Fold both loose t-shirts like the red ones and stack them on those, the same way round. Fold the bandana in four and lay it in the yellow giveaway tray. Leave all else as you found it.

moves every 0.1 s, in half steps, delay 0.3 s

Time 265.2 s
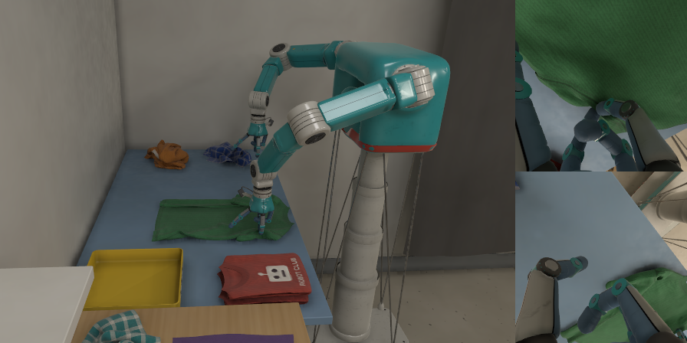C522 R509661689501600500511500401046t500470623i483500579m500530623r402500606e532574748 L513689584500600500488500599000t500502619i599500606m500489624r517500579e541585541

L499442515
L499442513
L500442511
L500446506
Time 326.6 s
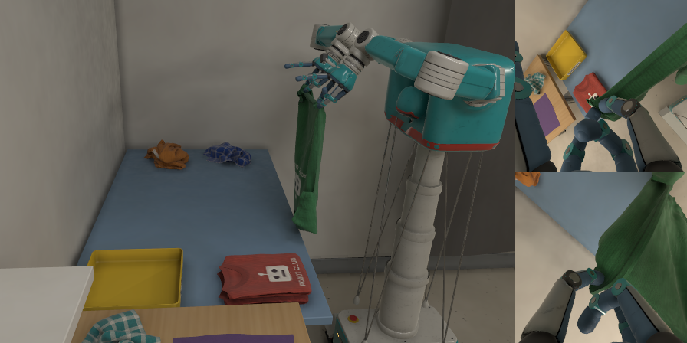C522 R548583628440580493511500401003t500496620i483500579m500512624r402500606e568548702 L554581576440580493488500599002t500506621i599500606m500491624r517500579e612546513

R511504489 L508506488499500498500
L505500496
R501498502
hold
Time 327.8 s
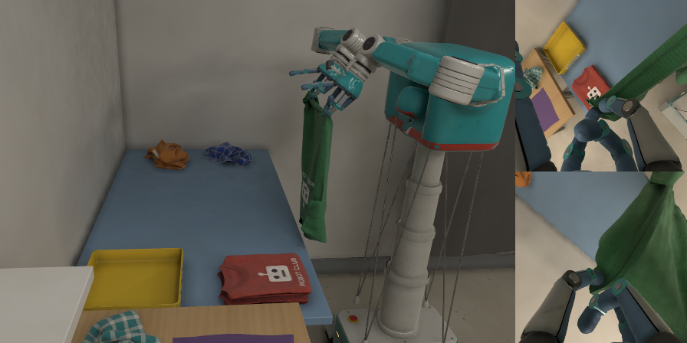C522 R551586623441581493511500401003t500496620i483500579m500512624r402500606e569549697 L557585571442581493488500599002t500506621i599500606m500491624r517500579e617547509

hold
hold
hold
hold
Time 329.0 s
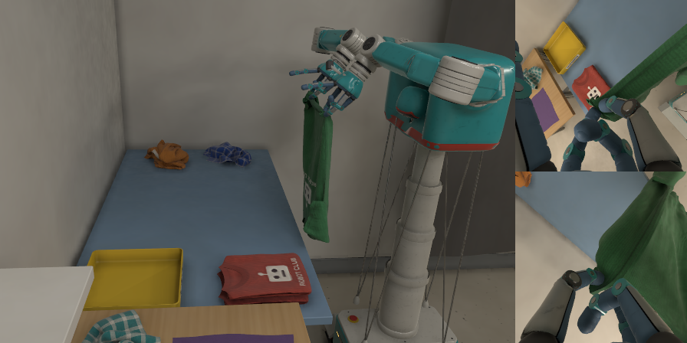C522 R549586623441581493511500401003t500496620i483500579m500512624r402500606e568550697 L555585571442581493488500599002t500506621i599500606m500491624r517500579e617548509

R450526498 L451528495
R451532500499500503500 L450532498500500504500
R451540511500500504500 L451540511500500504500
R450546526500500504500 L452548525500500504500
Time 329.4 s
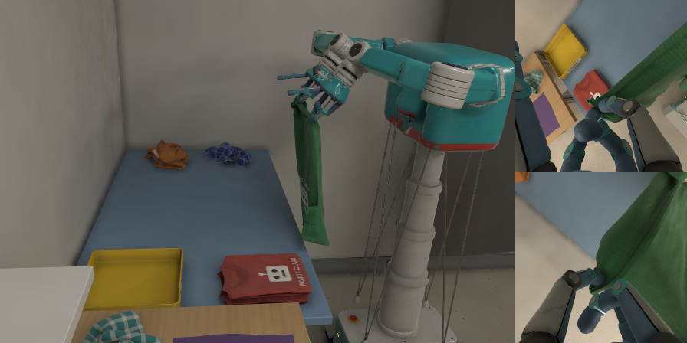C522 R538591622441580493511500401003t500496620i483500579m500512624r402500606e568553698 L544590570441580493489500599002t500506621i599500606m500491624r517500579e613552512

R451552545500500506500 L454552542498500507500
R453556555498500507500 L455554554498500507500
R455556560498500507500e499526552 L457554560498500507500
R456550562500500506500e502524555 L457552562498500507500
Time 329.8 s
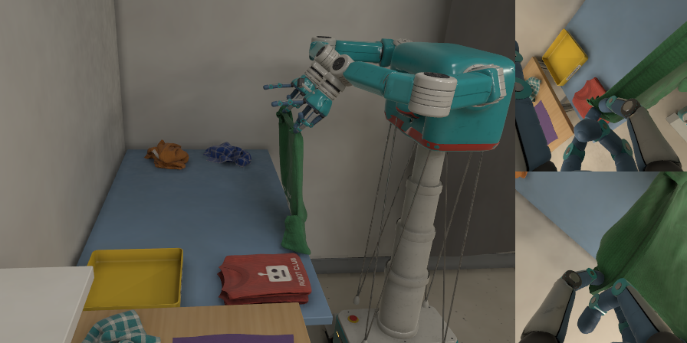C522 R527602627438578493511500401003t500496620i483500579m500512624r402500606e567560703 L533601575438578493489500599002t500506621i599500606m500491624r517500579e606559518

R458548563500500506500e504524554 L460550563500500506500
R460548563498500505500e506530549 L460546563500500506500
R460544558498500505500e508530542 L460544558498500507500
R458542553500500506500e507522536 L460542552498500507500
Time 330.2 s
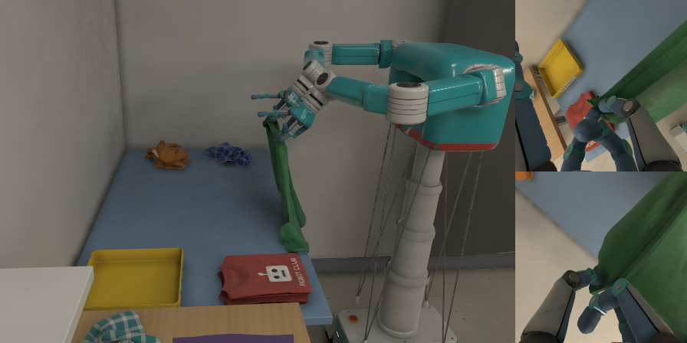C522 R517614640435575493511500401003t500496620i483500579m500512624r402500606e568565714 L523613588435576493489500599002t500506621i599500606m500491624r517500579e597568531

R460544539500500506500 L461544539500500506500
R458542529500502504500 L460542529500500506500
R459538522500502504500 L461540522498500507500
R464536518500500506500 L463536516
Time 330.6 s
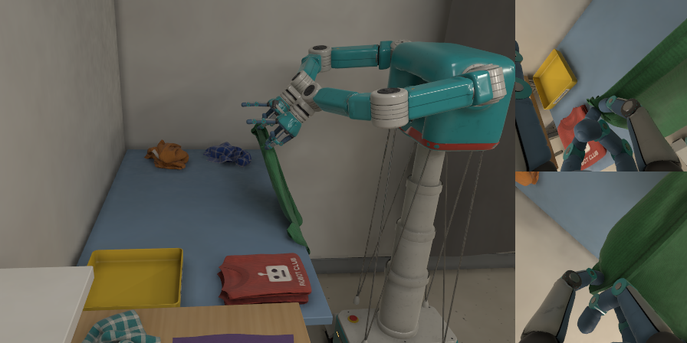C522 R509623650432573492512500401003t500496620i483500579m500512624r402500606e569570721 L515622598432573492489500599002t500506621i599500606m500491624r517500579e592573542

R468532512 L468530510500500504500
R473526508500500504500 L472524506500500504500
R484512504 L486512503
L496502501501500502500
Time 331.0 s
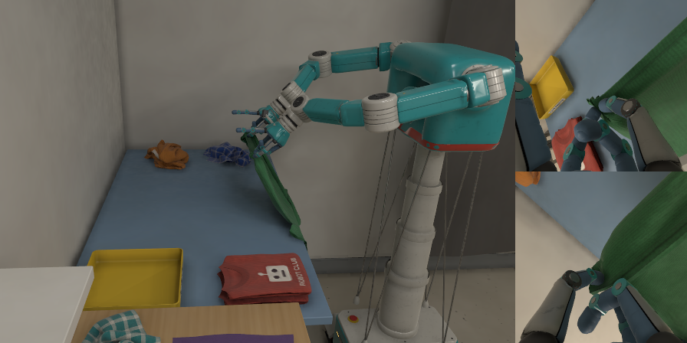C522 R499633655429570492511500401003t500496620i483500579m500512624r402500606e570576721 L505632603430570492489500599002t500506621i599500606m500491624r517500579e590580555

hold
hold
hold
hold
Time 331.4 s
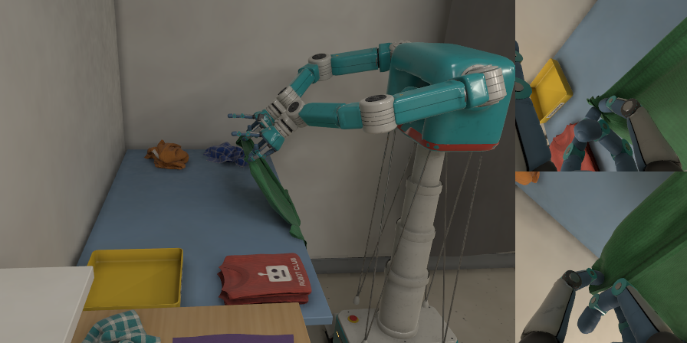C522 R497635656428569492511500401003t500496620i483500579m500512624r402500606e570578720 L503634604429569492489500599002t500506621i599500606m500491624r517500579e590581557

hold
L504496499
hold
B507500500
B521500500
B535500500
B545500500
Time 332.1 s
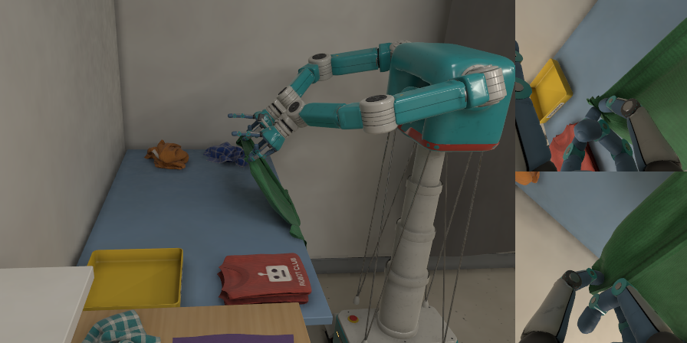C522 R497635656428569492511500401003t500496620i483500579m500512624r402500606e569578720 L503634604428569492489500599002t500506621i599500606m500491624r517500579e589581557

B549500500
B547500500
B537500500
B523500500
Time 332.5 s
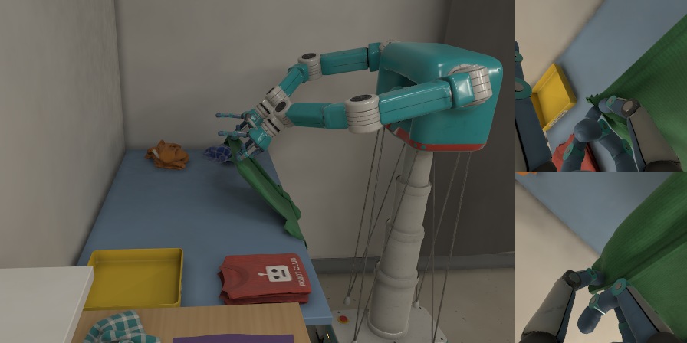C522 R480635653428569492511500401003t500496620i483500579m500512624r402500606e551578718 L486634601429570492489500599002t500506621i599500606m500491624r517500579e571581554

hold
R510492503
hold
hold
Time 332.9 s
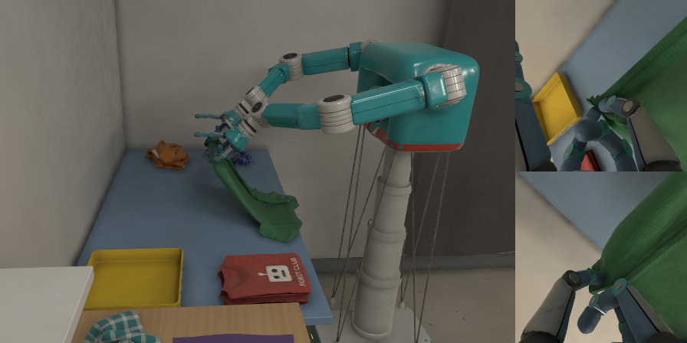C522 R467635651429570492511500401003t500496620i483500579m500512624r402500606e541578716 L473635599429570492489500599002t500506621i599500606m500491624r517500579e561581552

hold
hold
hold
hold
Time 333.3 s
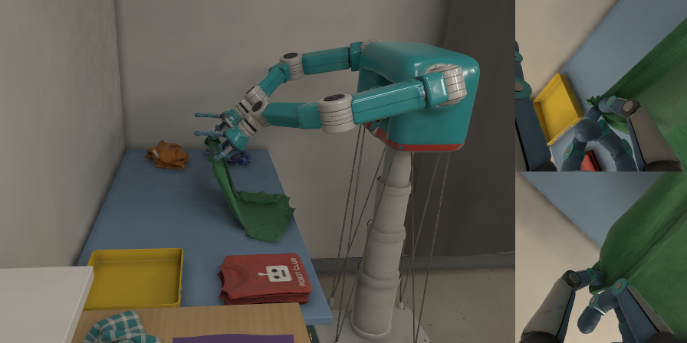C522 R467635652428569492511500401003t500496620i483500579m500512624r402500606e540578716 L474634600428569492489500599002t500506621i599500606m500491624r517500579e560581553

hold
hold
hold
hold
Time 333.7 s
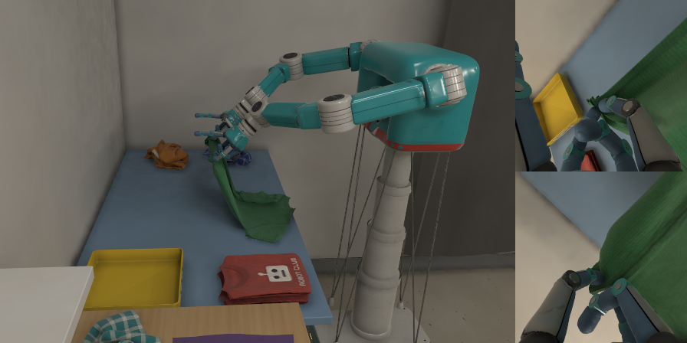C522 R467635652428569492511500401003t500496620i483500579m500512624r402500606e541578716 L474634600428569492489500599002t500506621i599500606m500491624r517500579e560581553

hold
hold
hold
hold
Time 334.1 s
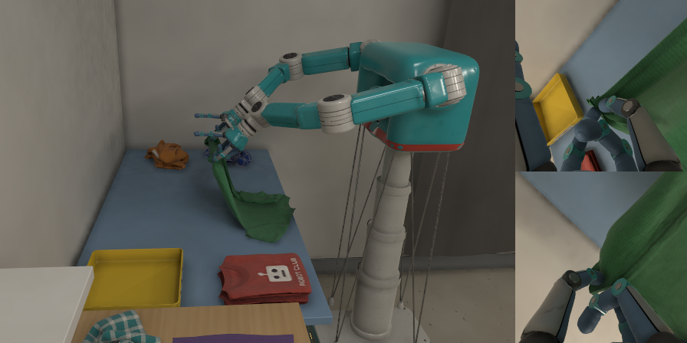C522 R467635652428569492511500401003t500496620i483500579m500512624r402500606e541578716 L474634600428569492489500599002t500506621i599500606m500491624r517500579e560581553

R506496500 L506496500 B501500500
R508496499 L509496501 B503500499
R509498501 L510498498 B504500499
R511498502 L513498499 B506500498
R519496504 L518496502 B507500498
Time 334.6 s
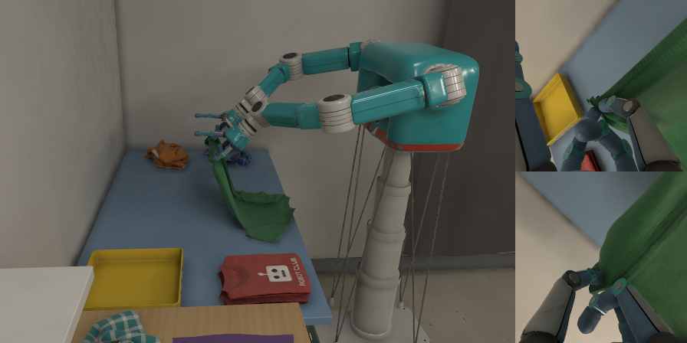C522 R468635651428569492511500401003t500496620i483500579m500512624r402500606e540578716 L474634600428569492489500599002t500506621i599500606m500491624r517500579e560581552

R520496503 L520496501 B508500497
R522498502 L522498502 B510500496
R524496501 L524498501 B512500496
R524496501 L528496500 B512500497
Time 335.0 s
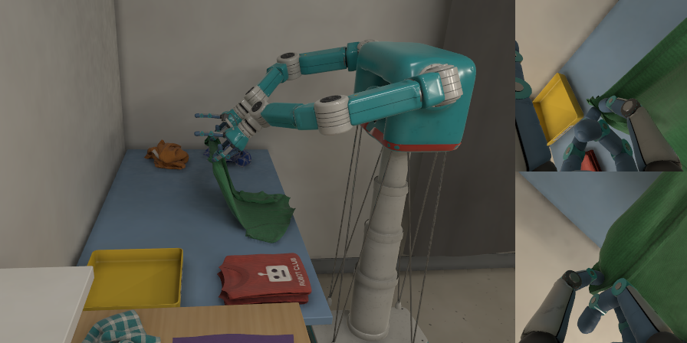C522 R468635652428569492511500401003t500496620i483500579m500512624r402500606e538578718 L474634600428569492489500599002t500506621i599500606m500491624r517500579e557582550

R528496500500498500500 L532496498500498500500 B513499497
R532496498 L533496498 B514499497
R532498498500498500500 L533498496500498500500 B515499498
R531498497 L533498496 B516499498
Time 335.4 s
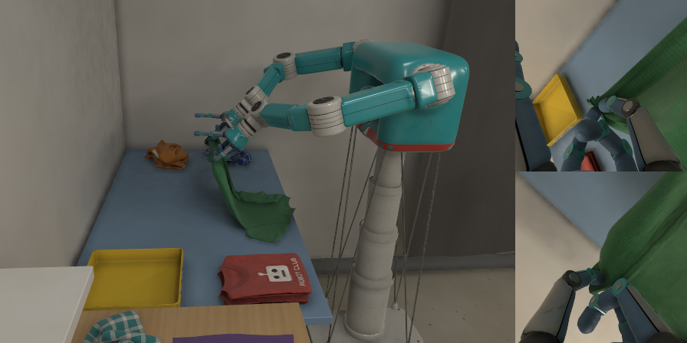C522 R468635652428569493510500401003t500496620i483500579m500512624r402500606e535578720 L474634600428569493490500599002t500506621i599500606m500491624r517500579e554582547

R533498496 L535498497500498500500 B517499498
R533496498500498500500 L537496496 B517499498
R533496498 L538498498500498500500 B516498498
R535496497 L538496498 B516498498
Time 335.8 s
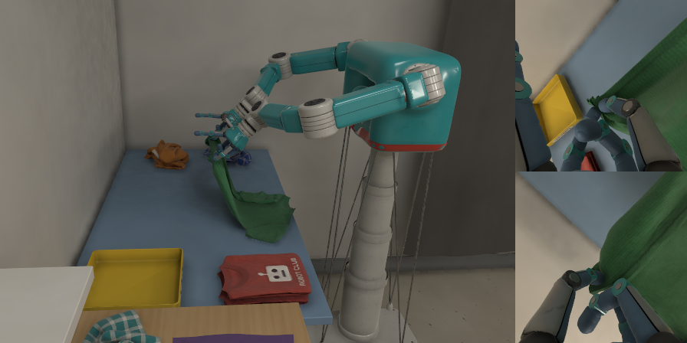C522 R468635652428569493510500401003t500496620i483500579m500512624r402500606e529579723 L474634601428569493490500599002t500506621i599500606m500491624r517500579e545582542

R535498497500498500500 L537496496 B516498500
R533498496 L536498494500498500500 B516498500
R531498497 L535498495 B516498500
R530498499e500498500 L531496497 B515498500
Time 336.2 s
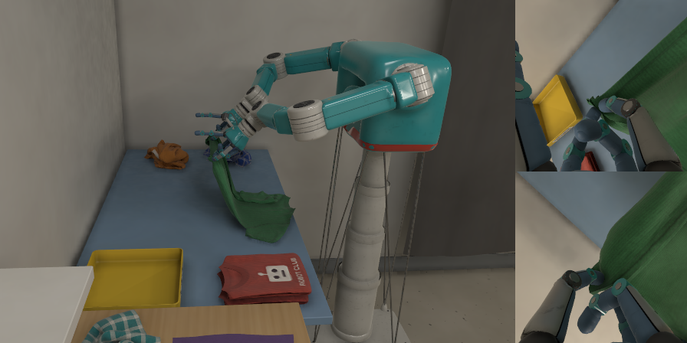C522 R468635653428569493510500401003t500496620i483500579m500512624r402500606e525579724 L474634601428569493490500600002t500506621i599500606m500491624r517500579e540583540

R530496499500498500500 L532496498500498500500 B514498500
R529496497 L532496498 B514498500
R527498498 L529498497 B513497501
R523498498500498500500 L525498497 B511497502
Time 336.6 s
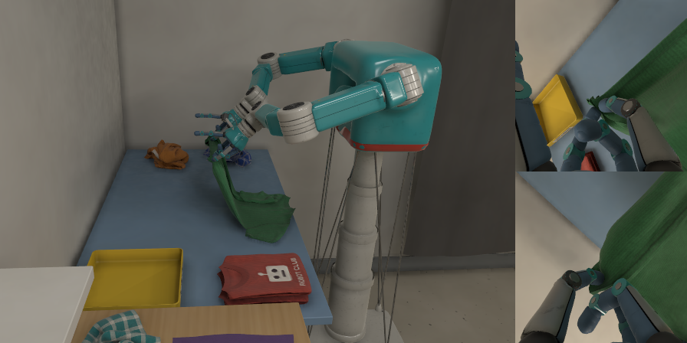C522 R468635652428569492510500401003t500496620i483500579m500512624r402500606e518580726 L474634600428569493490499599002t500506621i599500606m500491624r517500579e532584536

R520496496 L522496496498498501500 B510497501
R519496499 L521496498 B509497501
R515498501 L515498501 B507497500
R511496502 L513498499 B505497500
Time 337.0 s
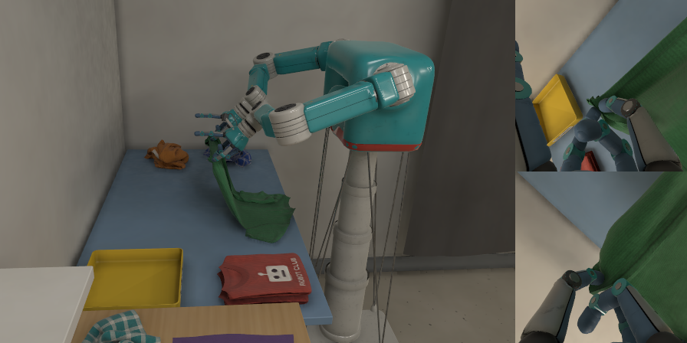C522 R468635652429569492511500401003t500496620i483500579m500512624r402500606e515580726 L474634600428569493490499599002t500506621i599500606m500491624r517500579e529585535

R511496500 L511496500 B504497499
R509496501 L509496501 B503497499
hold
hold
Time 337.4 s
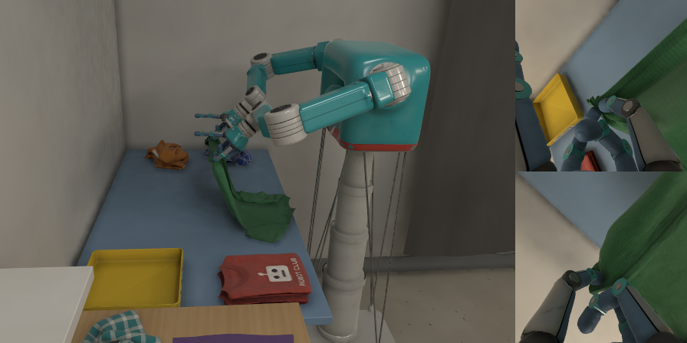C522 R468635652428569492511500401003t500496620i483500579m500512624r402500606e512581726 L474634600428569492489500599002t500506621i599500606m500491624r517500579e525585534

hold
B500500500
hold
hold
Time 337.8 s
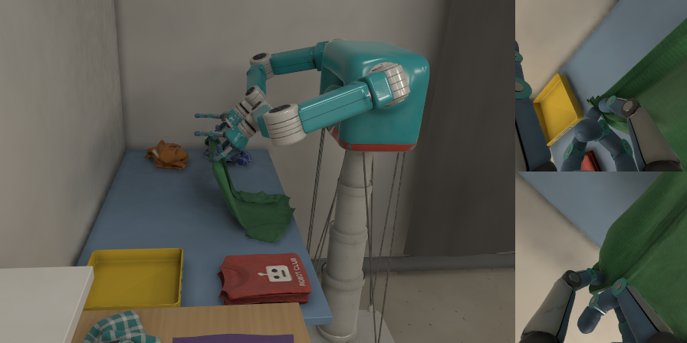C522 R468635652429569492511500401003t500496620i483500579m500512624r402500606e512581726 L474634600428569492489500599002t500506621i599500606m500491624r517500579e525585534

hold
hold
hold
R502496499e498504501 L502496499e499504498
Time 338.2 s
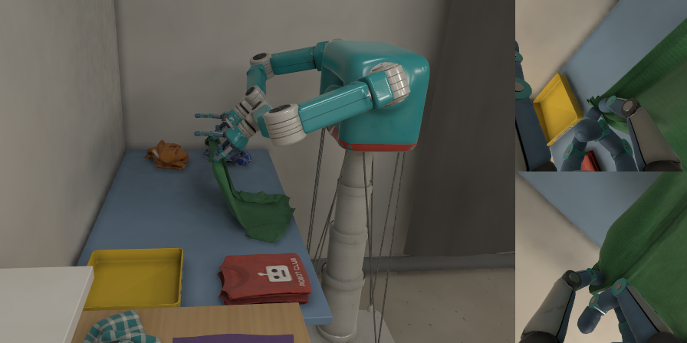C522 R468635652429569492511500401003t500496620i483500579m500512624r402500606e512581726 L474634600428569492489500599002t500506621i599500606m500491624r517500579e525585534

Re498506501 Le497508499
Re497508503 Le497508499
R503494501e497508503 Le497508499
Re497510503 Le497510497
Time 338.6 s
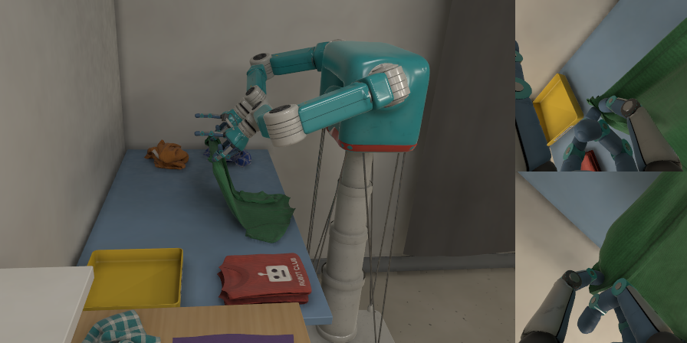C522 R468635651429569492511500401003t500496620i483500579m500512624r402500606e511582726 L474634600428569492489500599002t500506621i599500606m500491624r517500579e525586534

Re497510503 Le497512497
Re497512503 Le497514497
Re497512503 L500494500e495514498
Re497514503 Le495516498
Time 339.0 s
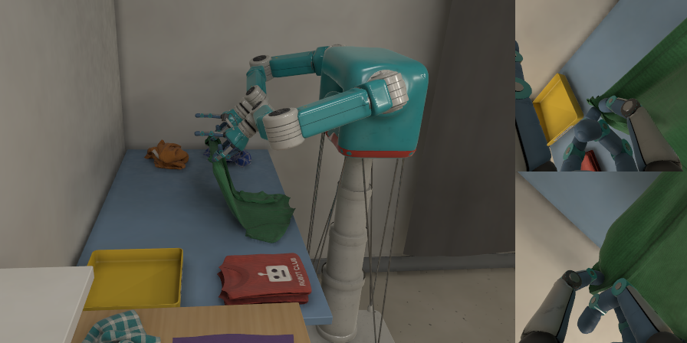C522 R468635652429569492511500401003t500496620i483500579m500512624r402500606e511584727 L474634600428569492489500599002t500506621i599500606m500491624r517500579e524588533

Re497516503 Le495516498
Re497516503 Le495518498
Re497516503 Le495518498
Re497516503 Le495518498
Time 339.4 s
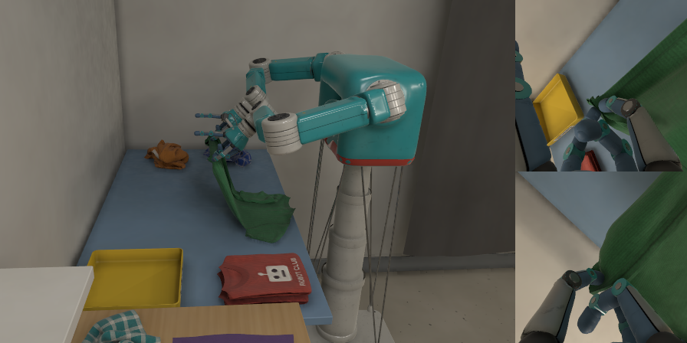C522 R468635651429569492511500401003t500496620i483500579m500512624r402500606e510586727 L474634600428569492489500599002t500506621i599500606m500491624r517500579e523591533

Re497518503 Le495518498
Re497518503 Le496520500
Re499518503 Le496518500
Re498514501 Le496516500
